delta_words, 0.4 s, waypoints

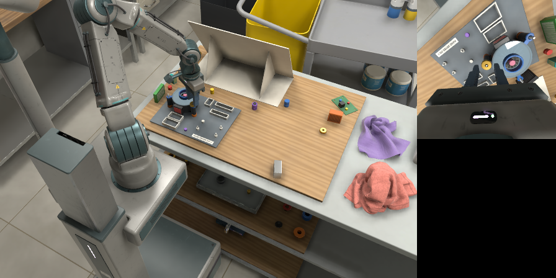R -95 1069 1093, 0 100 0, -55 0 83, 34. Base. Camera 1180, -3 77 64, 100 3 0

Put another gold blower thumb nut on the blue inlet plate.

R right 82 up 17 near 16 tipaway 0 B500500500
